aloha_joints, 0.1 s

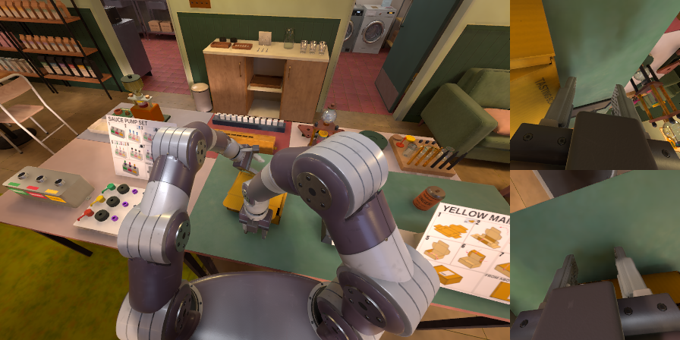R joints -37 8 28 115 6 32 -130, 289 -1 57, -7 2 -100, 30 95 -1, 53. L joints -8 39 17 79 58 43 30, 565 -15 81, 18 -61 -77, 87 -27 42, 51. Torso joints 582. Base. Head 0 49. Camera 19 0 683, 66 0 -75, 0 -100 0
[-0.145, 0.677, 0.290, 1.376, 1.015, 0.751, 0.530, 0.54, -0.648, 0.135, 0.487, 2.007, 0.097, 0.558, -2.272, 0.56, 0.582, 0.000, 0.000, 0.000, 0.000, 0.849]

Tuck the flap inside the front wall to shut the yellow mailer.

[-0.145, 0.682, 0.293, 1.376, 1.014, 0.753, 0.532, 0.57, -0.623, 0.151, 0.478, 1.983, 0.094, 0.577, -2.293, 0.56, 0.582, 0.000, 0.000, 0.000, 0.000, 0.849]
